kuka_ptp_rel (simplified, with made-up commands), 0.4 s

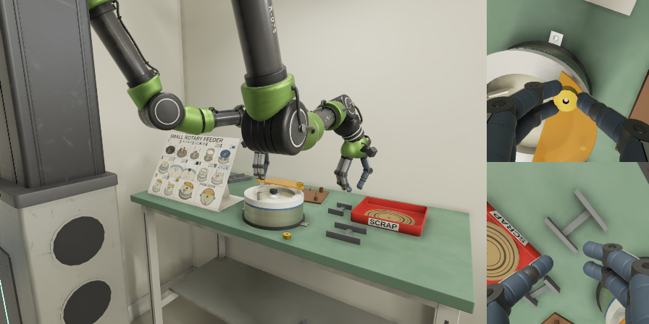R joints 0 13 86 -24 -67 -142, 610 -266 158, 0 -1 -100, -82 57 0, 30, tips 0 -24 145, 12 24 147, -12 23 147. L joints -17 22 71 -20 -62 -146, 634 78 137, -7 -1 -100, 97 22 -7, 14, tips 0 16 146, 12 -14 147, -12 -15 146. Torso joints 826. Base. Camera -271 -496 409, 79 58 -20, 59 -81 -1

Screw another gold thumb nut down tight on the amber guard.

R: PTP_REL {A1 -0.01, A2 0.09, A3 -0.17, A4 -0.02, A5 0.04, A6 0.03}
R: GRIP(29.9)
L: PTP_REL {A1 0.20, A2 -0.08, A3 0.04, A4 0.91, A5 0.63, A6 -1.73}
L: GRIP(0.6)
